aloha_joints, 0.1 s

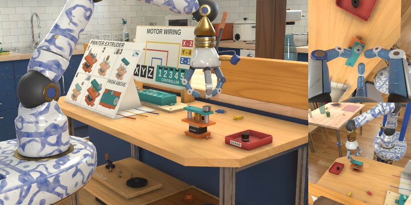R joints -4 31 -54 93 26 70 140, 445 -268 126, 0 0 -100, -96 27 0, 32, tips 0 -26 132, 20 8 131, -18 16 132. Torso joints 478. Base. Camera -508 -945 375, 72 66 -22, 67 -74 -3
[-0.071, 0.541, -0.950, 1.616, 0.458, 1.223, 2.448, 0.22, 0.000, -0.026, 0.132, 0.020, 0.008, 0.131, -0.018, 0.016, 0.132, 0.478, 0.000, 0.000, 0.000]

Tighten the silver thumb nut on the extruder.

[-0.090, 0.476, -0.957, 1.605, 0.400, 1.275, 2.382, 0.43, 0.000, -0.040, 0.143, 0.035, 0.020, 0.143, -0.034, 0.021, 0.143, 0.478, 0.000, 0.000, 0.000]
